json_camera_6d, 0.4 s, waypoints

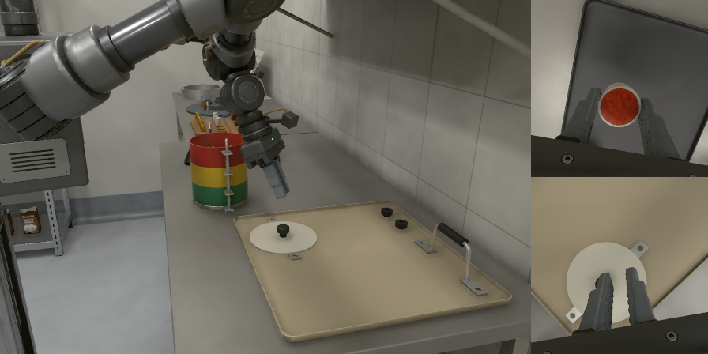R 33 27 937, 39 90 20, -32 33 -89, 16. L -76 -220 1636, 18 92 36, 6 35 -93, 41. Base. Camera 484, 0 -94 -35
{"right": {"position": [0.033, 0.027, 0.937], "rotation": [0.864, -0.279, -0.418, -0.322, 0.332, -0.887], "gripper": 0.016}, "left": {"position": [-0.076, -0.220, 1.636], "rotation": [0.982, -0.187, -0.002, 0.065, 0.351, -0.934], "gripper": 0.041}, "base": [0.000, 0.000, 0.000]}

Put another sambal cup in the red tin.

{"right": {"position": [0.033, 0.027, 0.937], "rotation": [0.864, -0.279, -0.418, -0.322, 0.332, -0.887], "gripper": 0.016}, "left": {"position": [-0.063, -0.203, 1.484], "rotation": [0.978, -0.125, -0.168, -0.115, 0.351, -0.929], "gripper": 0.039}, "base": [0.000, 0.000, 0.000]}
